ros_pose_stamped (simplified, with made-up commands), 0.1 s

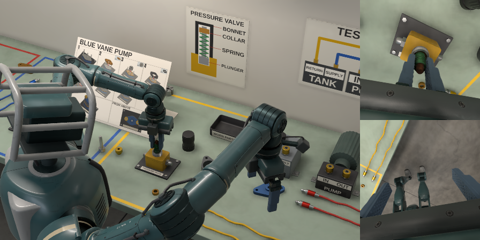R 504 -202 402, 0 0 -100, 0 -100 0, 110. L 389 385 96, 0 0 -100, 83 -56 0, 19. Base. Camera 48 -1073 1363, 22 76 -61, 96 -29 -1
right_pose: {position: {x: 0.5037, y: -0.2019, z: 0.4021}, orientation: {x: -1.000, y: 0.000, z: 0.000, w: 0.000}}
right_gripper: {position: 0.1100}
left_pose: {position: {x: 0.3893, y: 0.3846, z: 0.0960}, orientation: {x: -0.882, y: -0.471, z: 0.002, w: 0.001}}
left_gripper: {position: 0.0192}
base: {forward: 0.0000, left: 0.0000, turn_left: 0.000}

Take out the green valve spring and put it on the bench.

right_pose: {position: {x: 0.5036, y: -0.2020, z: 0.4022}, orientation: {x: -1.000, y: 0.000, z: 0.000, w: 0.000}}
left_pose: {position: {x: 0.3894, y: 0.3846, z: 0.1257}, orientation: {x: -0.882, y: -0.471, z: 0.002, w: 0.000}}
left_gripper: {position: 0.0000}
base: {forward: -0.0002, left: 0.0001, turn_left: 0.000}
